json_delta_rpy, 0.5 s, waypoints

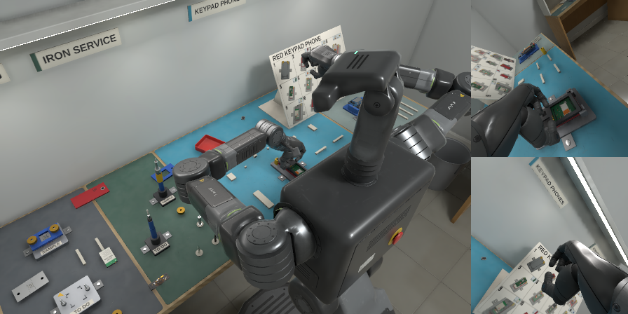R 480 -399 1089, 52 -20 -83, 85 7 52, 4, tips 18 34 106, 18 61 108, 7 44 74, -10 40 66, -21 39 59. L 348 -228 836, -7 -3 -100, -1 100 -3, 16, tips 17 -23 106, 17 -66 108, 6 -43 74, -10 -40 66, -21 -39 60. Base. Camera -195 475 1743, 55 -44 -71, -63 -78 1

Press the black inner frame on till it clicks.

{"right": {"position": {"x": 0.1, "y": 0.0, "z": 0.0}, "thumb": {"thumb_x": 0.0, "thumb_y": -0.7, "thumb_z": -0.1}, "index": {"index_x": -0.3, "index_y": -0.2, "index_z": -0.1}, "middle": {"middle_x": 0.0, "middle_y": 0.1, "middle_z": 0.2}, "ring": {"ring_x": 0.0, "ring_y": -0.1, "ring_z": -0.3}, "little": {"little_x": 0.2, "little_y": 0.0, "little_z": -0.2}}, "left": {"position": {"x": 3.9, "y": -2.2, "z": -0.5}, "rotation": {"roll": 1.1, "pitch": -2.9, "yaw": 0.5}, "grip": 0.05, "thumb": {"thumb_x": 0.9, "thumb_y": -7.9, "thumb_z": 0.0}, "index": {"index_x": 1.2, "index_y": 9.5, "index_z": 0.2}, "middle": {"middle_x": 0.0, "middle_y": -0.2, "middle_z": -0.5}, "ring": {"ring_x": -0.1, "ring_y": -0.3, "ring_z": -0.5}, "little": {"little_x": 0.3, "little_y": 0.0, "little_z": 0.1}}, "base": {"forward": 0.1, "left": 0.1, "turn_left": 0.0}}
